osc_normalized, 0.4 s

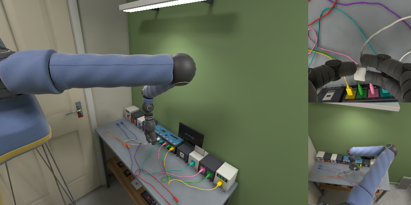R 677 -312 121, -2 -16 -99, 44 89 -15, 9, tips 0 -16 158, 15 10 162, -15 20 160. Base. Camera 37 -882 814, 69 60 -41, 66 -75 1

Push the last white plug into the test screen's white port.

[0.085, -0.609, -0.023, -0.049, -0.017, 0.281, 1.00, 0.000, 0.000, 0.000, 0.000, 0.000, 0.000, 0.000, 0.000, 0.000, 0.000, 0.000, 0.000]
